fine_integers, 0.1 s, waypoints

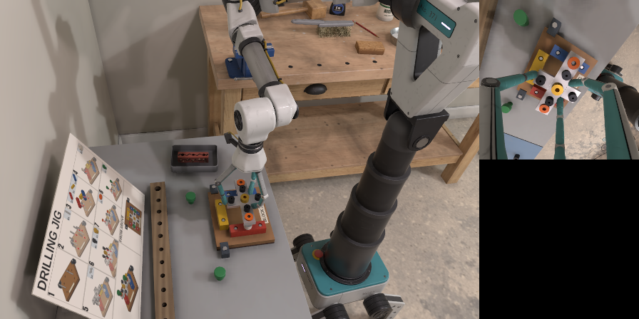R 427 -8 88, 0 0 -100, -100 7 0, 60, tips 0 -56 198, 19 16 197, -23 16 198. Camera 660 639 944, -21 -67 -72, -97 25 5
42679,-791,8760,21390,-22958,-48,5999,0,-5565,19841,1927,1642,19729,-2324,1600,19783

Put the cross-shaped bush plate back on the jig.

42679,-792,7960,21303,-23053,-18,4554,0,-792,18968,579,-1656,18730,-1176,-1565,18880
